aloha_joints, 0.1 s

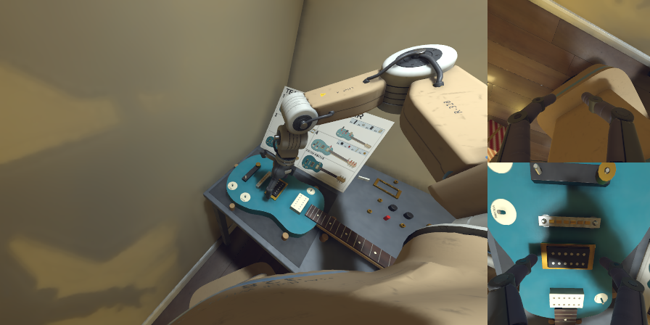R joints 101 34 -118 108 -67 -1 -137, 368 -261 830, 2 -1 -100, 49 -87 2, 100, tips 0 -58 146, 0 58 147. L joints 16 28 -120 53 1 -21 -97, 50 331 430, 0 0 -100, 84 -54 0, 40, tips 0 28 146, 0 -28 147. Torso joints 477. Base. Head -20 49. Camera 95 -27 1343, 62 -23 -75, -34 -94 0
[0.286, 0.489, -2.095, 0.923, 0.010, -0.374, -1.689, 0.32, 0.000, 0.028, 0.146, 0.000, -0.028, 0.147, 1.755, 0.595, -2.052, 1.892, -1.163, -0.017, -2.391, 0.79, 0.000, -0.058, 0.146, 0.000, 0.058, 0.147, 0.477, 0.000, 0.000, 0.000, -0.351, 0.849]

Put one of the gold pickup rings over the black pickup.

[0.286, 0.489, -2.095, 0.923, 0.010, -0.374, -1.689, 0.32, 0.000, 0.028, 0.146, 0.000, -0.028, 0.146, 1.754, 0.595, -2.052, 1.891, -1.163, -0.017, -2.392, 0.69, 0.000, -0.049, 0.146, 0.000, 0.049, 0.147, 0.477, 0.000, 0.000, 0.000, -0.351, 0.849]
